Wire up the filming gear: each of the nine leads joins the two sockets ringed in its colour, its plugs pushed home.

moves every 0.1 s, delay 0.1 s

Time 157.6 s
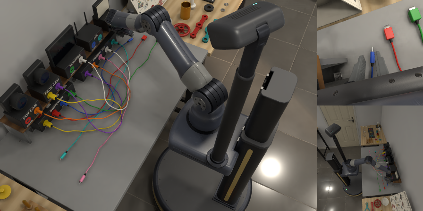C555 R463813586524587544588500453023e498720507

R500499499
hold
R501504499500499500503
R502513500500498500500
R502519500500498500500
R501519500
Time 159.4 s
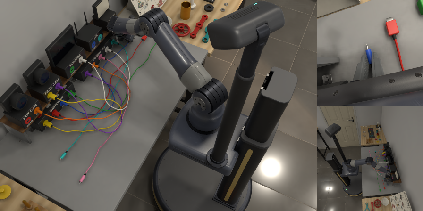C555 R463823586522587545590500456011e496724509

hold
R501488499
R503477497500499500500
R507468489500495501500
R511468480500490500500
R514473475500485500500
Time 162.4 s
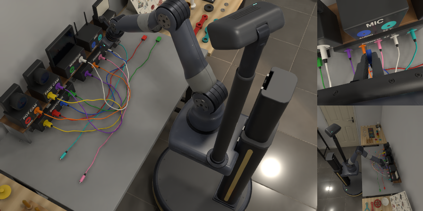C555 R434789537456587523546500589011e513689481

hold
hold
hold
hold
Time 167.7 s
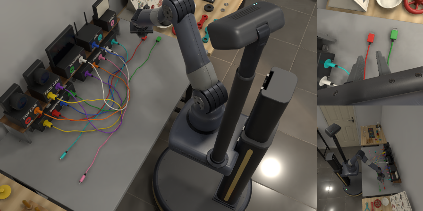C555 R482800574501587550600500499028e519693494

R528512520501518500500
R528513520501518500500
R529515520500516500500
R524517516500510500500
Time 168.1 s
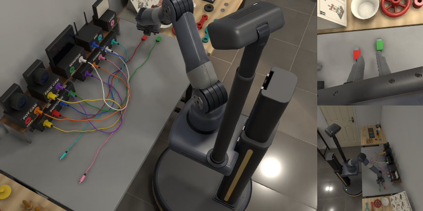C555 R494806583514587548596500471028e518699502

R517518511500504500500
R509511506
hold
hold
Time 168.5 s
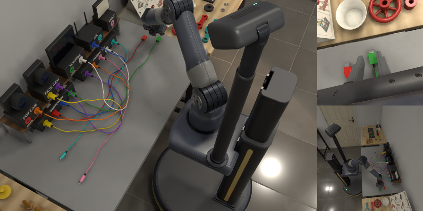C555 R502813589519587546593500462028e519704508

R500499499
hold
hold
hold
R500499499
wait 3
R500510498500502500500
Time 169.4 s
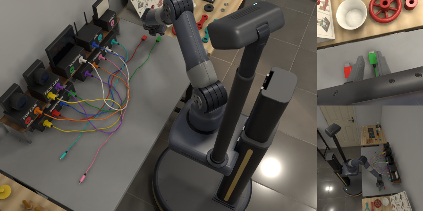C555 R502813589519587546593500462028e519704508

R500519496500504500500
R500521497500503500500
R500517498500502500500
R500513499
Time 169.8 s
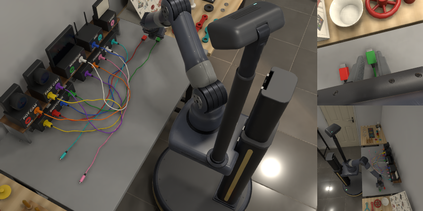C555 R502819588520587545591500459028e517707511

R500507499
R500503499
hold
hold
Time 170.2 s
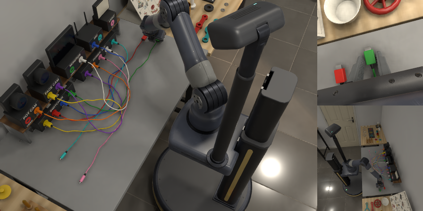C555 R501824588521587545591500458028e516710512

R501501499500500500472
hold
hold
hold
hold
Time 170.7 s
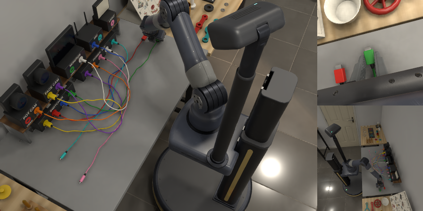C555 R501824588521587545591500458020e516710512

hold
R499489498
R497477495
R490469483500497500500
R483469470500492500500
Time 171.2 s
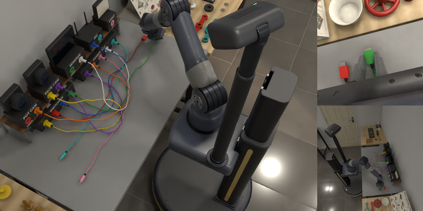C555 R500817586521587545591500459020e517707510

R478473462500487500500
R475479459500484500500
R474485458500482500500
R474488458500481500500
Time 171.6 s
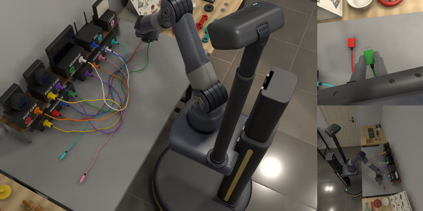C555 R490807569511586549598500478020e517695496

R474489457499481501500
R474490457499482501500
R474491457500482500500
R473491457500481500500
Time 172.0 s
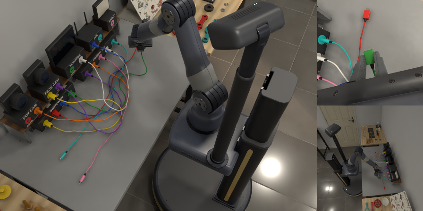C555 R478802551497586550600500507020e518688484

R473491458499481500500
R472491458499482500500
R471492460500482501500
R469492460500481501500
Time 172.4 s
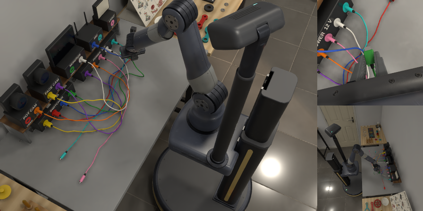C555 R465798532483587547594500534020e519684474

R468491461499481500500
R467491462499481500500
R466492464500482500500
R463491466500482501500
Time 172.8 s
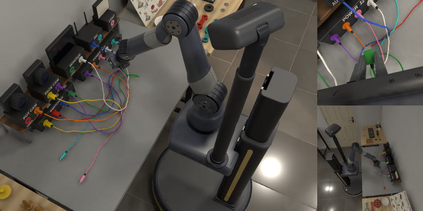C555 R451795515471587540580500560020e519682466

R460491468499481501500
R459492472499481500500
R456493476500481500500
R454493480500482501500
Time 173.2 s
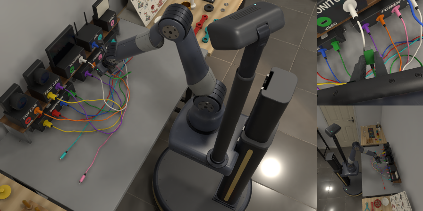C555 R433791502461587530560500580020e515683463

R454494490500487501500
R456496499500493500500
R466498504500497500500
R479499507
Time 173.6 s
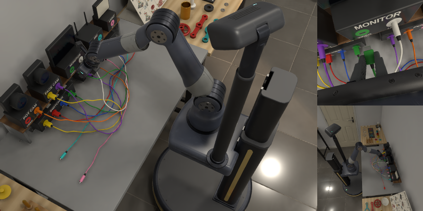C555 R415789498456587524547500588020e505688464

R491498506
R498498502
R501499500
hold
hold
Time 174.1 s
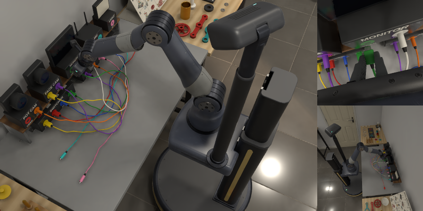C555 R409789500456587523546500589020e501691465

hold
R502499501
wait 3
R500499502
R498499504
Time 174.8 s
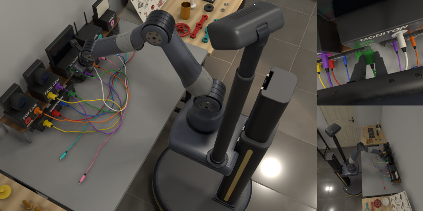C555 R409789500456587523546500589020e501691465

R496500504
R494499504
R493498504
R492499505
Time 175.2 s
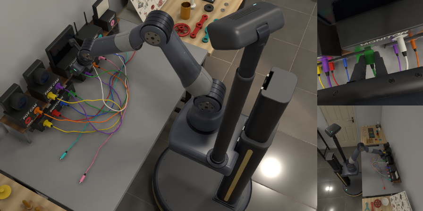C555 R408789501456587523546500589020e500692466

R490498506
R489498506
R491498505
R492498505
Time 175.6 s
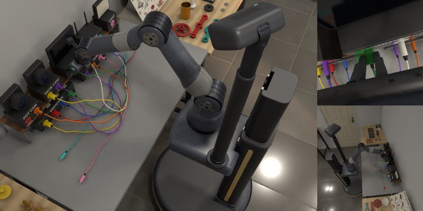C555 R406789502458588522546499589020e498694467

R497499502
R502500500
R503500499
hold
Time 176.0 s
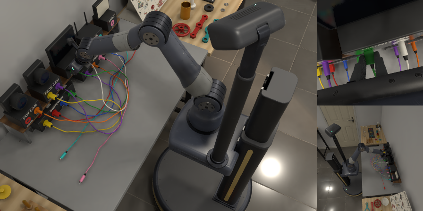C555 R406789502456587523546500589020e499693466

hold
R502500500500500500510
R502500500500500500508
R502499500
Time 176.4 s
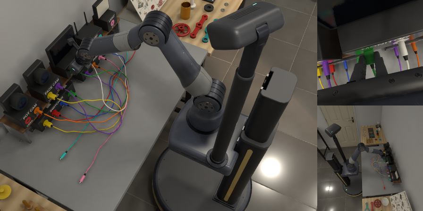C555 R406789502456586523546500589024e499693466

hold
hold
hold
R506490497
R511480493500499500500
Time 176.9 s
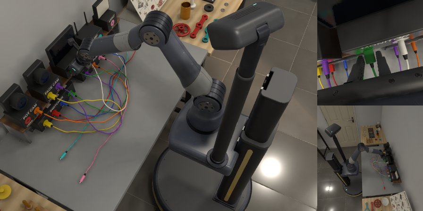C555 R406789502456587523546500589028e499693466

R513473482500495500500
R512474472500491500492
R505483463500486500500
R498495459500483500500
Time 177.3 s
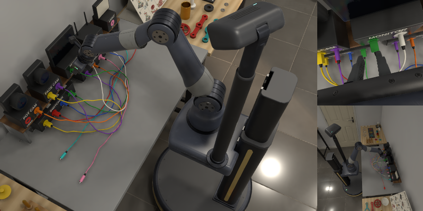C555 R411780495454587520540500592024e508686462

R494501458499481500500
R494501458499481500500
R494500458500481500500
R495499458500481500500
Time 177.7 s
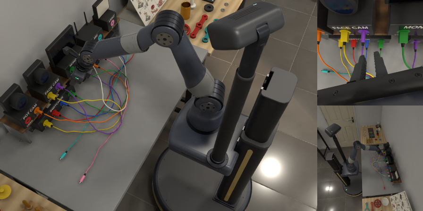C555 R409779479451587508516500599020e509685458

R495499458499481500500
R494500458499481500500
R494501459500482500500
R494501458500481501500
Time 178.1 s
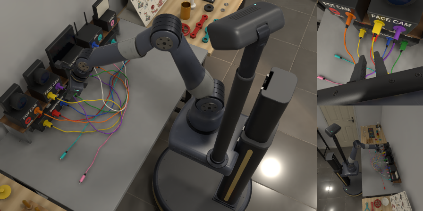C555 R406779458451587492484500599020e507686454

R495502458499481501500
R495504458499481500500
R495507459500481500500
R495512461500481500500
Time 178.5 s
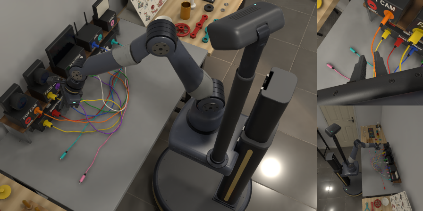C555 R403780439455587478457500590020e503688450

R495517463499481500500
R495521466499481500500
R497528472500481500500
R498535479500482501500
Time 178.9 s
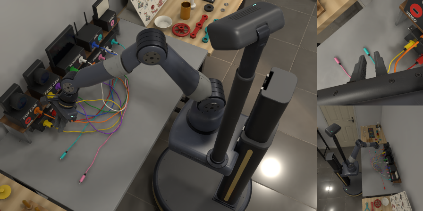C555 R400788422464587466432500574020e494694446

R499540484499483501500
R499542486499484500500
R500538490500490500500
R500530494500496500500
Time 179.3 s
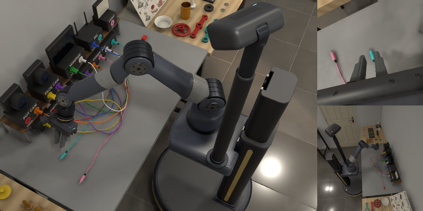C555 R399805414474587458415500553020e483706444

R501515497
R501504500
R502499501500500501500
hold
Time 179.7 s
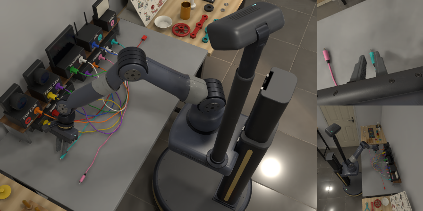C555 R398814412475587457413501550020e479711443

hold
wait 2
R500498500
hold
hold
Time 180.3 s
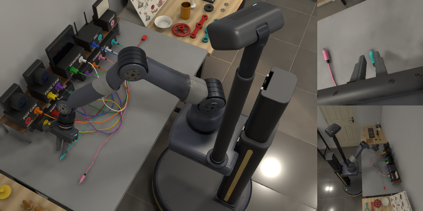C555 R398813412475587457413500550020e479710443

R501499501
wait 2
R501509501
R502519501
R502521501
R501516501
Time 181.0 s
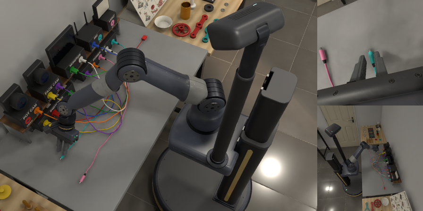C555 R398818412475587457413500550020e478713443

R501511501500500500500
R501507501
hold
hold
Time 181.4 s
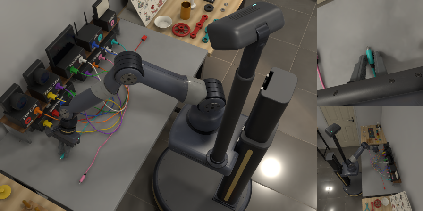C555 R398823413475587457413500550020e475716443

R501500500500500500480
hold
hold
hold
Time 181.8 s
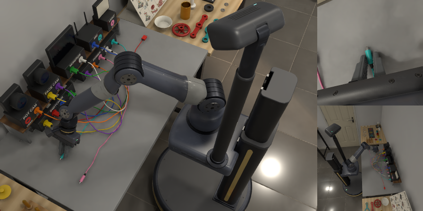C555 R398824413475587457413500550012e475716443

hold
hold
R503488500
R504476501
R508463504500502500500
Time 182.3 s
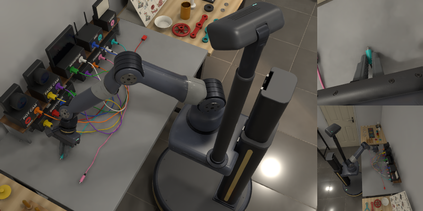C555 R398822413475587457413500550011e476715443

R514455506500504500500
R522453509500508500500
R527455511500511500500
R529458514500513500500
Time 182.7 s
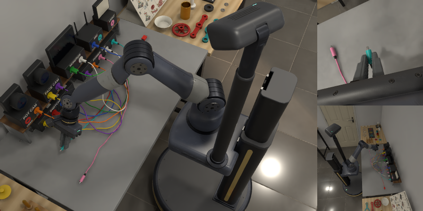C555 R404804415472587459417500556011e487701444

R530462518500514500500
R530467526500515500500
R529472534500515499500
R526478541500515499500
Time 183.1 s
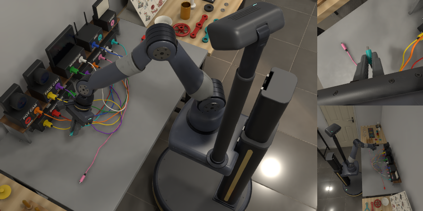C555 R415790421464586464429500570011e506686447

R524483545500515500500
R522488548500515500500
R520492551501515500500
R517494552501515499500
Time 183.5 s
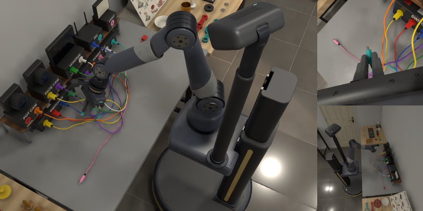C555 R426781439457586473447500585011e520679452

R516496552500515499500
R515499553500515500500
R514499553501515500500
R514500553501515500500
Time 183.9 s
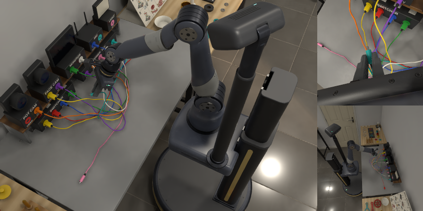C555 R435779465452586484470501595011e528677456

R514501553500516500500
R513502554500516500500
R512502554501515499500
R512503553501515499500
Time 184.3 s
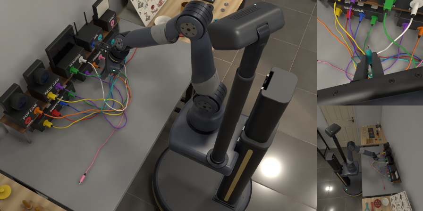C555 R440779485450586494490501600011e530677460

R512504553501516500500
R510505553500516500500
R508507554500515500500
R507510553501515500500
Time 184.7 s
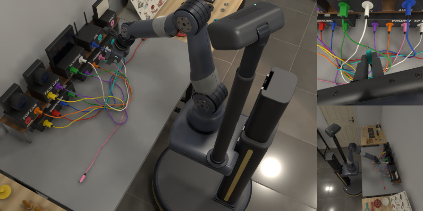C555 R445781508450587506514501599011e528679467

R505511553501515500500
R500512553501514500500
R494511550501513500500
R485509544500509500500
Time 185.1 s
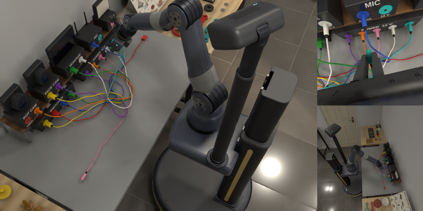C555 R447786535454587518538500593011e522684478

R479506537500505500500
R479503525
R483500513
R490499504
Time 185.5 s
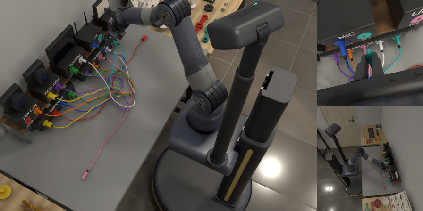C555 R439789551456587523546500589011e514691487

hold
hold
R501499500
R501499500
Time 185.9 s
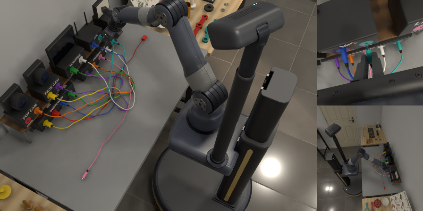C555 R436789552456587523546500589011e512693488

hold
hold
R500499500
R499499501
R496499502
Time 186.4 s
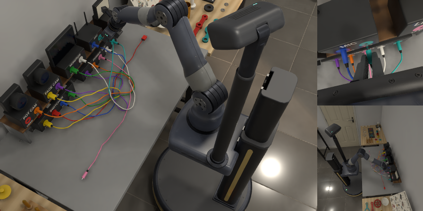C555 R436789552456587523546500589011e512693488

R493499503
R492499504
R492498505
R490498506
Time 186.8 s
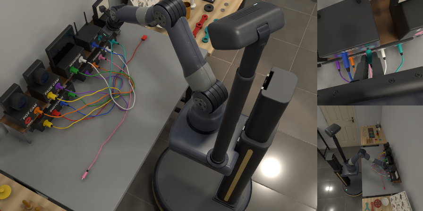C555 R434789553456587522546500589011e511694489

R489498507
R491497505
R492497505
R496498503
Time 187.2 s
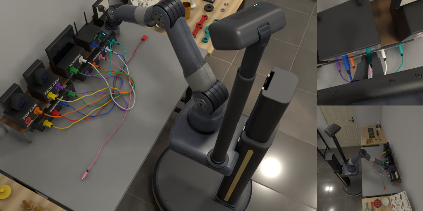C555 R433789554458588521546501589011e509696490

R502499500
R503499500
hold
R502499499
